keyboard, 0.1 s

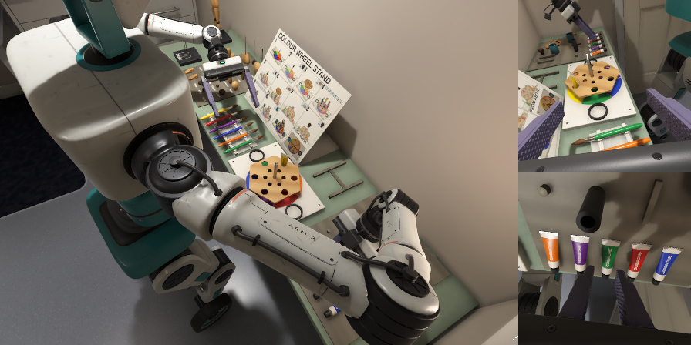R 181 731 219, -48 85 -23, 43 0 -90, 33. L -60 622 699, 34 47 -81, -92 0 -39, 128. Base. Camera 787, 2 82 58, 100 -2 0

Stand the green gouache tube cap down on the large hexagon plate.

R> f11 s1 q1
